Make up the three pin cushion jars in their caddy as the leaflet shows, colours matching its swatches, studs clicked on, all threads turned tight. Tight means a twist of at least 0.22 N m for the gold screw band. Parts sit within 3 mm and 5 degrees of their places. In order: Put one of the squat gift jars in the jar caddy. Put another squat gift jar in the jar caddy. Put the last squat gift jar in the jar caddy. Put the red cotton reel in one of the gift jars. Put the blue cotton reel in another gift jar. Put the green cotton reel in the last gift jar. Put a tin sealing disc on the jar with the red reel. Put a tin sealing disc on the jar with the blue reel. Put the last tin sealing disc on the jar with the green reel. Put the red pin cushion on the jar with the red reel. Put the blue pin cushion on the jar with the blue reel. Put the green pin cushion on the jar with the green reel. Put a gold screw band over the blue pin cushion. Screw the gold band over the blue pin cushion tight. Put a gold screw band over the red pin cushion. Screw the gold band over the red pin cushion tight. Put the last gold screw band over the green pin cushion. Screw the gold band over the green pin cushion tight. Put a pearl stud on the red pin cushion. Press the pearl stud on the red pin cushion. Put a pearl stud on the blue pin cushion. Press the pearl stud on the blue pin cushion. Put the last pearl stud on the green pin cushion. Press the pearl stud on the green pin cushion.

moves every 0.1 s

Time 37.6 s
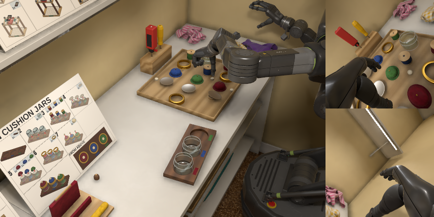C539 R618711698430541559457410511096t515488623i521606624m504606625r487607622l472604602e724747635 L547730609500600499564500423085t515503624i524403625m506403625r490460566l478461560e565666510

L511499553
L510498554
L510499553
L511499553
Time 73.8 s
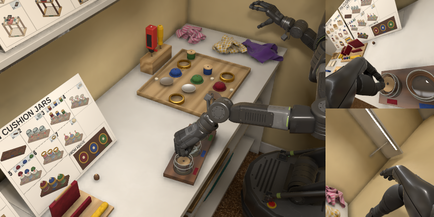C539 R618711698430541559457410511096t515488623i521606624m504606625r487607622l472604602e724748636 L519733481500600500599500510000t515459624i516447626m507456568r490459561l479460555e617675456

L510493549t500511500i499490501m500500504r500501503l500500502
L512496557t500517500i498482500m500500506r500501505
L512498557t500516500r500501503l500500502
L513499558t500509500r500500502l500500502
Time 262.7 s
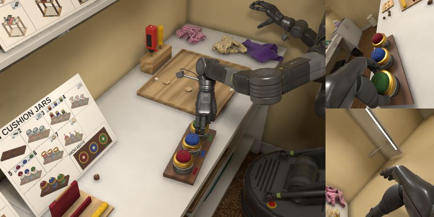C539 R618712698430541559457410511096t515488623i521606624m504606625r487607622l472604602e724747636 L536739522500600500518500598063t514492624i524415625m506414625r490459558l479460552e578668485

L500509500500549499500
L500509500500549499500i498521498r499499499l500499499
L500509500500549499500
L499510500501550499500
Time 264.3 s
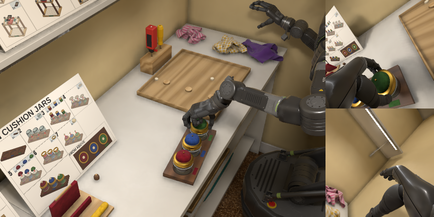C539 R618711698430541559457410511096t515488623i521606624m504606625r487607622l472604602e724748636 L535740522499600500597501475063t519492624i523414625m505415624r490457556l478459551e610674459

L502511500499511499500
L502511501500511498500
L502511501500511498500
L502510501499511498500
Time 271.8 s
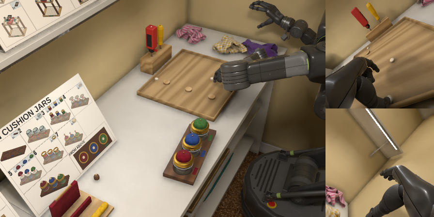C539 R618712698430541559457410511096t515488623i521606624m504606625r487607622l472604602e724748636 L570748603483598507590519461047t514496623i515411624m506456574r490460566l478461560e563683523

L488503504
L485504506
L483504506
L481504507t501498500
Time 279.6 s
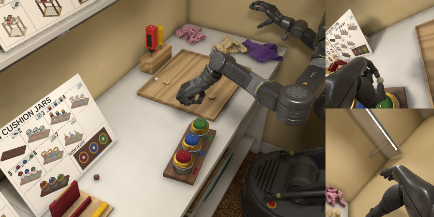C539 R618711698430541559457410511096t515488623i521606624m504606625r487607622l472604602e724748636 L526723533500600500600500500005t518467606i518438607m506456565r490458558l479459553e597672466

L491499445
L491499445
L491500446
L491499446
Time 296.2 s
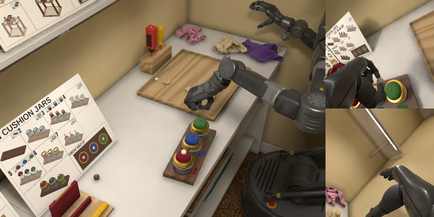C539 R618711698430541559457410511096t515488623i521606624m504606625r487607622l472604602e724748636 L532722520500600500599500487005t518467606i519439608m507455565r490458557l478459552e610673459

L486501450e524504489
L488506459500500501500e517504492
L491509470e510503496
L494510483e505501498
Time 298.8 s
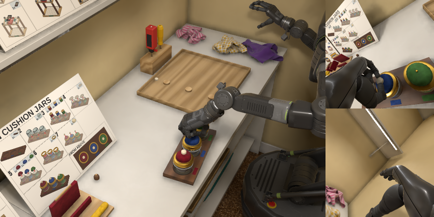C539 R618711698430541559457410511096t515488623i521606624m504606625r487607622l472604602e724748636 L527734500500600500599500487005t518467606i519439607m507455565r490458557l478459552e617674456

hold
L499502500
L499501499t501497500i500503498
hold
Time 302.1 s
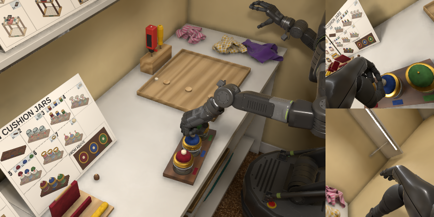C539 R618711698430541559457410511096t515488623i521606624m504606625r487607622l472604602e724748636 L527731500500600500599500487000t517462606i520448608m506456574r490459566l478461560e617674456

L500502501t500496500
L500504501t500496500
L500505501t500499499i500502499
L500506501t500498498i500503498m501500498r500500498l501500498
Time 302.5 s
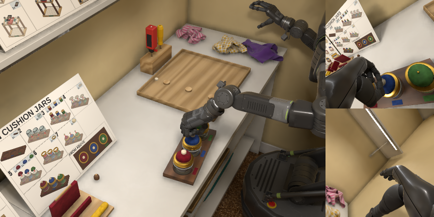C539 R618711698430541559457410511096t515488623i521606624m504606625r487607622l472604602e724748636 L527732500500600500599500487000t517460606i519448608m506456574r490459566l478461560e617674456

L500508501t501497498i501505498m501500497r500500497
L500509501m500500497l501500497
L500510501m500500497r499500497
L500510501m500500497r499500497l500500498
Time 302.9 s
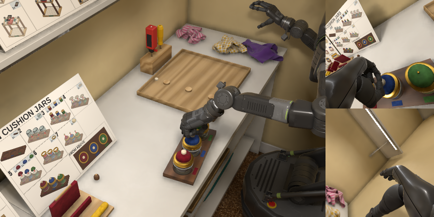C539 R618711698430541559457410511096t515488623i521606624m504606625r487607622l472604602e724748636 L526733500499600500599501487000t517460605i520450606m506456570r490459562l479461557e617674456

L501510501m500500497r500500497l500500498
hold
Lm500500497r500499497l500499498
hold
L501508500m500500498l500500498
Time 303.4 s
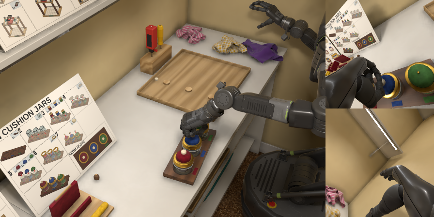C539 R618712698430541559457410511096t515488623i521606624m504606625r487607622l472604602e724748636 L526733500499600501599501487000t517461605i520450606m506456566r490459559l478460554e617674456

L501497501t500499500i499500500m500500501r500500501l501501501
L501485501t500503501i498494501m500500506r500500503l501501504
L500477504t500506501i498490501m500501507r500501504l500501503
L499475511t500502501i499495501m500502504r500500502l500500502
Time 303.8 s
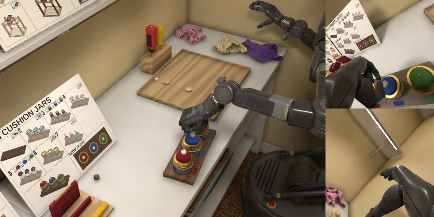C539 R618711698430541559457410511096t515488623i521606624m504606625r487607622l472604602e724748636 L526728501500600500599500487000t517463606i519444607m506457571r490459562l479461556e617674456

L495480528499500499500t500505501i499493501m500500502r500500502l500500502
L490486544499500498500t500509501i499490500m500499502r500500502
L487493552499501497500t499514500i498486500l500500502
L487497555499502496500t498516501i498484500r500500502l500500502
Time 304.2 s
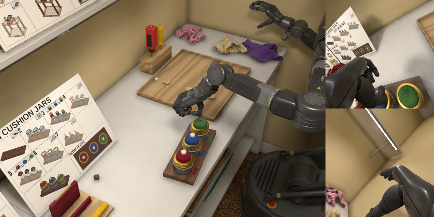C539 R618711698430541559457410511096t515488623i521606624m504606625r487607622l472604602e724748636 L523722518503600499599497486018t517476607i517430608m506457574r490459564l478461559e606672461

L488499554500501496500t497515507i498483509r500500502e457493526
L489500553500501497500t498515514i499486516e460491529
L488499553499501497500t500512513
L488500555499502496500t501507508i500496506
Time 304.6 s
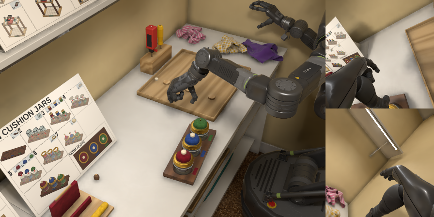C539 R618711698430541559457410511096t515488623i521606624m504606625r487607622l472604602e724747636 L518722540509600498598491485045t515494621i515412624m506456574r490459566l478461560e589669473

L488500555499501496500
L489500553500501497500t500500501
L489499554500501497500t500501500
L488499553499501497500e473493546
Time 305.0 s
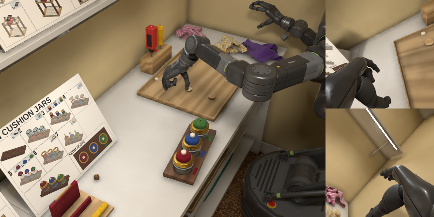C539 R618711698430541559457410511096t515488623i521606624m504606625r487607622l472604602e724747636 L513722563514599498598486483047t515495623i515411624m506456574r490459566l478461560e574667490

L488499554499502497500t500501500
L488499554500502497500
L489499553500501498500
L490500553500500499500
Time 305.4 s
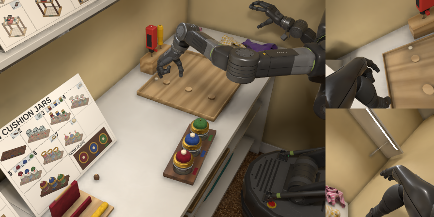C539 R618712698430541559457410511096t515488623i521606624m504606625r487607622l472604602e724748636 L508722585518598496596481481047t515496623i515411624m506456574r490459566l478461560e565666511

L490499553
L489499553500500500500
L489499552
L490502552
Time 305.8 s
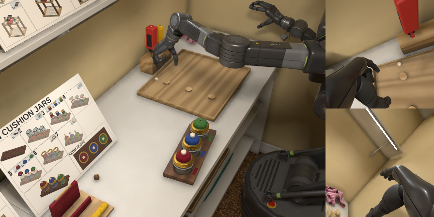C539 R618712698430541559457411511096t515488623i521606624m504606625r487607622l472604602e724748636 L503722607520598496596480481047t515496623i515411624m506456574r490459566l478461560e562667535

L491513546
L492525538
L495536524
L497538510
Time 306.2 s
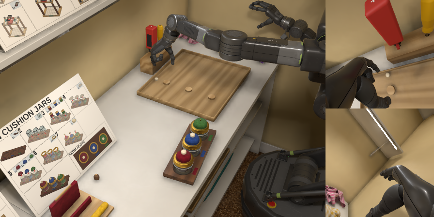C539 R618712698430541559457411511096t515488623i521606624m504606625r487607622l472604602e724748636 L501734621519598496596480481047t515496623i515411624m506456574r490459566l478461560e565673556

L498532500
L499521498
L500509499
L501503499
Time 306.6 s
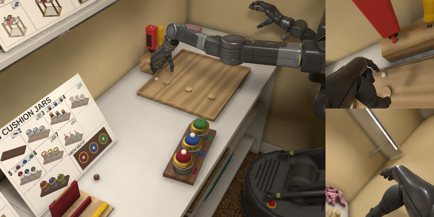C539 R618712698430541559457410511096t515488623i521606624m504606625r487607622l472604602e724748636 L500742621519598496596481481047t515496623i515411624m506456574r490459566l478461560e566678558

hold
hold
hold
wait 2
L501498497
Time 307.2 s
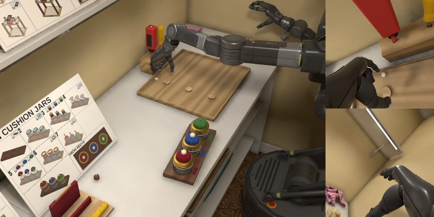C539 R618712698430541559457410511096t515488623i521606624m504606625r487607622l472604602e724748636 L500742621519598496596481481047t515496623i515411624m506456574r490459566l478461560e565678558

hold
hold
hold
L502506504
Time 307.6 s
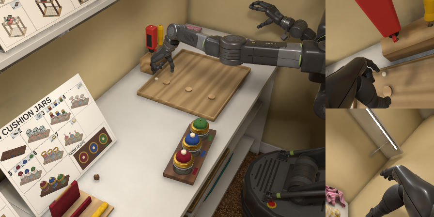C539 R618712698430541559457410511096t515488623i521606624m504606625r487607622l472604602e724748636 L500742620519598496596481481047t515496623i515411624m506456574r490459566l478461560e565678557

L504512507
L504514507
L502511504
L502509501
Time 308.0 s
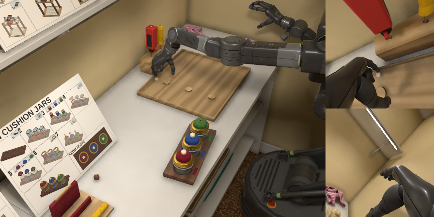C539 R618712698430541559457411511096t515488623i521606624m504606625r487607622l472604602e724748636 L501747623519598496596481481047t515496623i515411624m506456574r490459566l478461560e566681560

L501507500
L501505498
L502502496
L503500492i500497499
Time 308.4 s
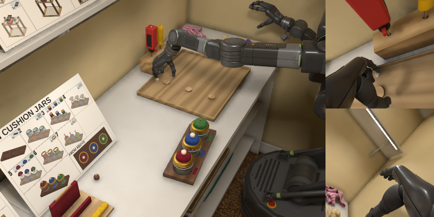C539 R618712698430541559457410511096t515488623i521606624m504606625r487607622l472604602e724748636 L502749622519598496596481481047t515496623i515411624m506456574r490459566l478461560e566682559

L504500489
L505499485
L506499483i500501500
L507499482
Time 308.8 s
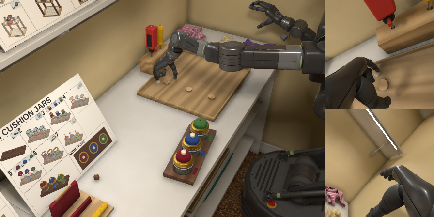C539 R618712698430541559457410511096t515488623i521606624m504606625r487607622l472604602e724748636 L504749616518598496596481481048t515496623i515411624m506456574r490459566l478461560e564681550

L507500482
L507499482
L507499483
L506499487
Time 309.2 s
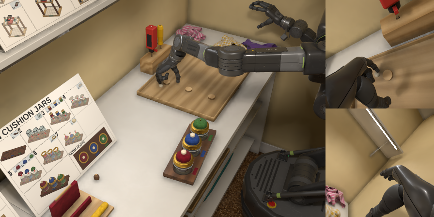C539 R618712698430541559457410511096t515488623i521606624m504606625r487607622l472604602e724748636 L507749609518598496596481481047t515496623i515411624m506456574r490459566l478461560e562679541

L504499491
L502494497
L500490500
hold
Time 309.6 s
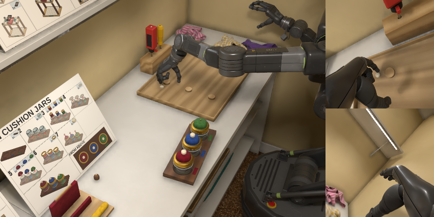C539 R618712698430541559457410511096t515488623i521606624m504606625r487607622l472604602e724748636 L508747608519598496596481481047t515496623i515411624m506456574r490459566l478461560e562678538

L500497501
hold
hold
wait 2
L498493499
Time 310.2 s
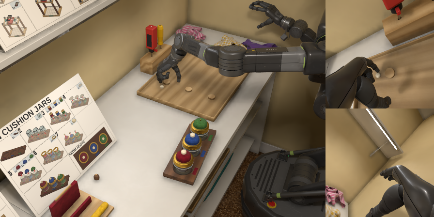C539 R618712698430541559457410511096t515488623i521606624m504606625r487607622l472604602e724748636 L508747608519598496596481481047t515496623i515411624m506456574r490459566l478461560e562678538

L494488498500500501500
L488487496501500505500
L485493495502500510500t500499498i500503495
L484500495503500512500t500494493i500508487
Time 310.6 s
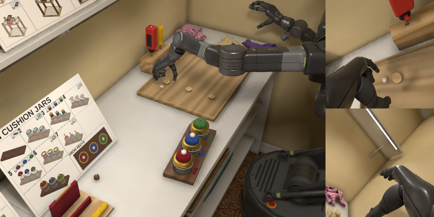C539 R618712698430541559457410511096t515488623i521606624m504606625r487607622l472604602e724748636 L502743606509600498598490481045t515495622i515414620m506456574r490459566l478461560e562676536

L487506496502501511500t500488484i501511485
L493509497501500507500t501489486i502510490
L498508499501500504500t501490491i502510496
L500505500501500502500t501491497i501506499
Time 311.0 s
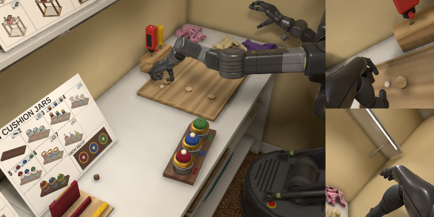C539 R618712698430541559457410511096t515488623i521606624m504606625r487607622l472604602e724748636 L499747606500600500598500481023t517481607i517428608m506456574r490459566l478461560e562678534

Lt500495499i500504500
hold
hold
L500508500
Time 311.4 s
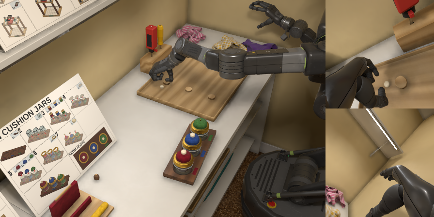C539 R618712698430541559457410511096t515488623i521606624m504606625r487607622l472604602e724748636 L499747606500600500598500481018t516477606i517431608m506456574r490459566l478461560e562678534

L500517500t500499500
L501521500
L500517500t500502500i500501500
L500512500t500499499i500504499m500500499r500500499l501500498
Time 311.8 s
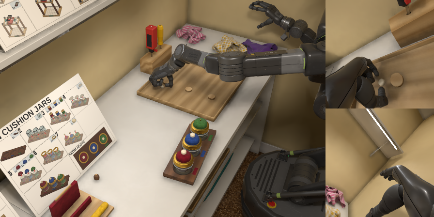C539 R618712698430541559457411511096t515488623i521606624m504606625r487607622l472604602e724748636 L499754606500600500598500481018t516476606i517431608m506456574r490459566l478461560e562682536

L501507499t501499500i500499500m500500501r500501500l501500500
L501503499i500499500m500500501
Lr500500501l500500501
hold
Lt500498500i500502500
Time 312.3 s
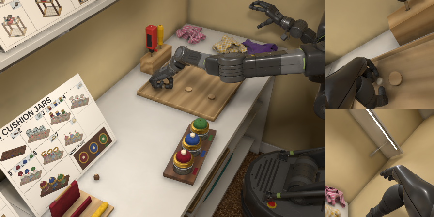C539 R618712698430541559457410511096t515488623i521606624m504606625r487607622l472604602e724748636 L499757606500600500598500481017t517475606i517431607m506456575r490460566l479461560e562684536

Lt500492500i501508500
Lt500494500i500501500
Lt500498499i500502499m500500498r500500498l500500498
Lt501500500i500504500m499500500r499500500l500500499
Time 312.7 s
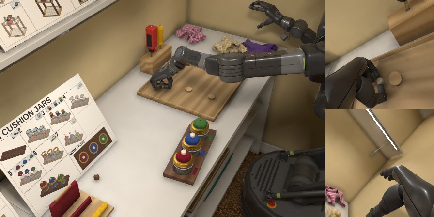C539 R618712698430541559457410511096t515488623i521606624m504606625r487607622l472604602e724748636 L499757606500600500598500481009t517470606i518435607m506456574r490460565l479461559e562684536

Lt500499500i500504500
L500499500t500497501i501504501m500500501r500500501l500500501
Lt500496500i501503500
Lt500500499i500501499
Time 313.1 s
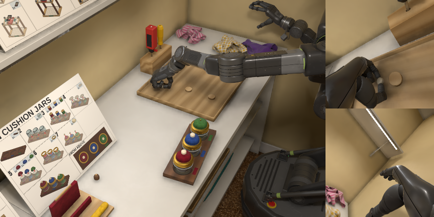C539 R618712698430541559457410511096t515488623i521606624m504606625r487607622l472604602e724748636 L499757606500600500598500481005t518468607i518439608m506457574r490460566l478461560e562684536

Lt500498498i500503498m500500498r500500498l501500499
Lm500500497r500500497l501500497
Lt500496499i500504499m500500497r500500497
Lm500500497r500500497l501500497
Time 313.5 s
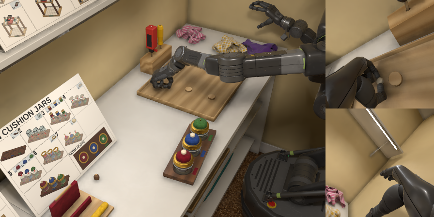C539 R618712698430541559457410511096t515488623i521606624m504606625r487607622l472604602e724748636 L499757606500600500598500481005t518468606i518439608m506457572r490460563l479461557e562684536

Li501504499m500500497r500500497
Lm500500497r500500497l500500498
L500498500m500500497r500500497l500500498
L500495500
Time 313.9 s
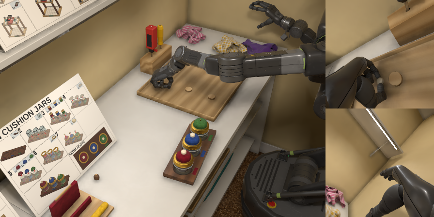C539 R618712698430541559457410511096t515488623i521606624m504606625r487607622l472604602e724748636 L499756606500600500598500481005t517468606i518439608m506456567r490460560l479461554e562684536

L501490500t501496498m500500497r500499498l500499499
L501484500
L500478499
L500471499i500504498m500499499r499499499l500499499
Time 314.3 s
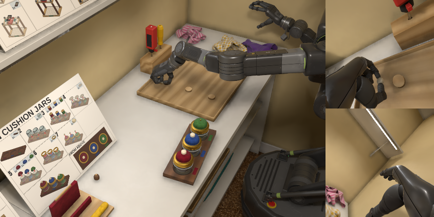C539 R618712698430541559457410511096t515488623i521606624m504606625r487607622l472604602e724748636 L499749606500600500598500481005t518467606i518439608m506456565r490459558l479460553e562681535

L500464499
L501457500
L502453498
L505453490e501474484
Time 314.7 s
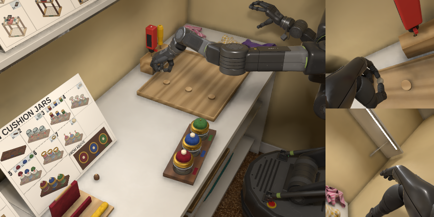C539 R618712698430541559457410511096t515488623i521606624m504606625r487607622l472604602e724748636 L499732605500600500598500481005t518467606i518439608m506456564r490459558l478459552e562672532

L509457479e503476472
L515472464e505482460
L519487455
L521496450
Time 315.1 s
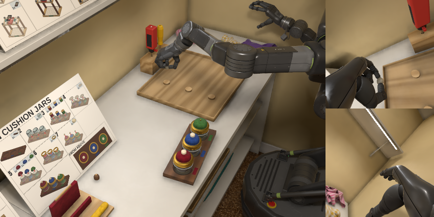C539 R618712698430541559457410511096t515488623i521606624m504606625r487607622l472604602e724747636 L504722592499600500598501481005t518467606i518439608m506456564r490459558l478459552e564665516

L522499450
L522501449
L522500450
L521500451
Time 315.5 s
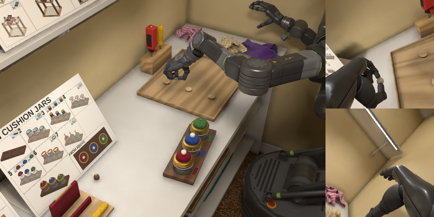C539 R618712698430541559457410511096t515488623i521606624m504606625r487607622l472604602e724747636 L515722569499600500598501481005t518467606i518439608m506456564r490459558l478459552e572665495

L521500450
L521500451
L521499451
L521499451
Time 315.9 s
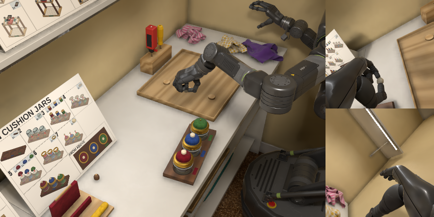C539 R618711698430541559457410511096t515488623i521606624m504606625r487607622l472604602e724747636 L523722551499600500598501481005t518467606i518439608m506456564r490459558l478459552e585668476

L521500451
L521500451
L520501453
L517505461t500497499r500499500
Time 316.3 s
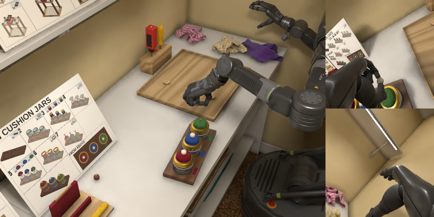C539 R618711698430541559457410511096t515488623i521606624m504606625r487607622l472604602e724747636 L532722530499600500598501481005t518467606i518439608m506456564r490459558l478459552e604672462

L513510473
L507512484
L502511494
L500506499
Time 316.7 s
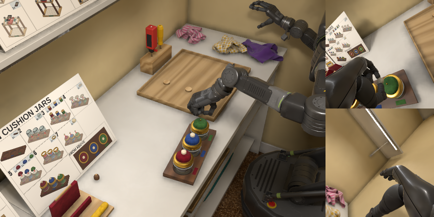C539 R618711698430541559457410511096t515488623i521606624m504606625r487607622l472604602e724748636 L535727521500600500598500481005t518467606i518439608m506456564r490458558l478459552e612673458

hold
hold
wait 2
L499500502
L498500503
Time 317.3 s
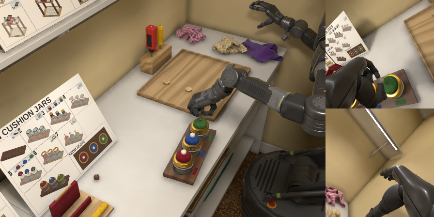C539 R618711698430541559457410511096t515488623i521606624m504606625r487607622l472604602e724748636 L535727521500600500598500481005t518467606i518439608m506456564r490458558l478459552e612673458

L498500503
hold
hold
L501506501
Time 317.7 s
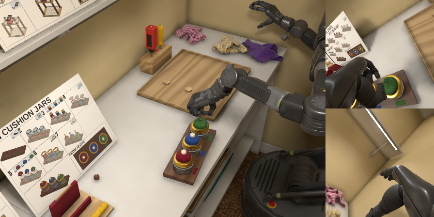C539 R618711698430541559457410511096t515488623i521606624m504606625r487607622l472604602e724748636 L535727522500600500598500481005t518467606i518439608m506456564r490458558l478459552e612673458

L502511501
L502513501i501505497
L501510501
L500508502
